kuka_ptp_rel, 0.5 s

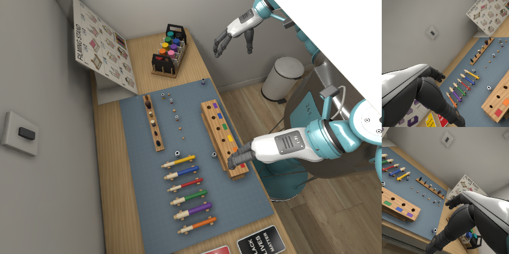R joints 127 64 -73 133 89 -98 68, 430 -238 273, 0 0 -100, 100 0 0, 96, tips 15 -12 123, 21 106 124, 4 106 125. L joints 136 44 -81 118 89 -96 73, 473 158 313, 0 0 -100, -100 0 0, 96, tips 15 12 123, 21 -106 124, 4 -106 125. Torso joints 193. Base. Camera 641 261 717, -6 -45 -89, -99 12 0

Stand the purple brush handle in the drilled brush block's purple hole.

R: PTP_REL {A1 -0.29, A2 0.22, A3 -0.14, A4 -0.28, A5 -0.26, A6 0.28, A7 -0.46}
L: PTP_REL {A1 -0.14, A2 -0.41, A3 -0.17, A4 -0.45, A5 -0.19, A6 0.07, A7 -0.10}
SET_base({forward 25.6, left -14.8, turn_left -0.16})
